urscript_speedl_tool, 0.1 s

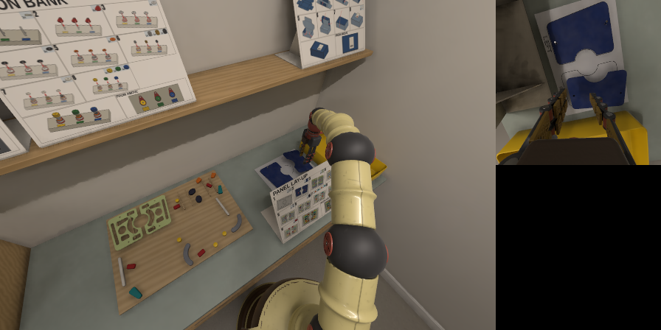R 329 770 697, 0 100 0, -37 0 93, 50. Base. Camera 904, 0 77 64, 100 0 0

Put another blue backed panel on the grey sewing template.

speedl(in_tool([0.000, 0.000, 0.000, 0.00, 0.00, 0.00]), a=5)
rq_move(159)
set_base([0.111, -0.120, 0.01])
